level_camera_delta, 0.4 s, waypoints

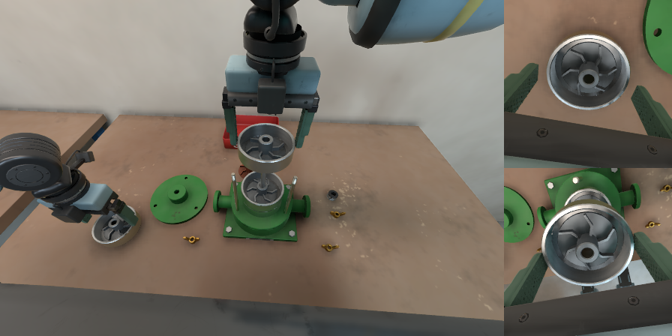R 25 211 243, 0 100 0, 100 0 -6, 102. L -349 425 193, 0 100 -1, 100 0 -6, 110. Base. Camera 483, 0 77 64, 100 0 0

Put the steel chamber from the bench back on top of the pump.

R500540500500501500483 L500532500500500500500 B500500500
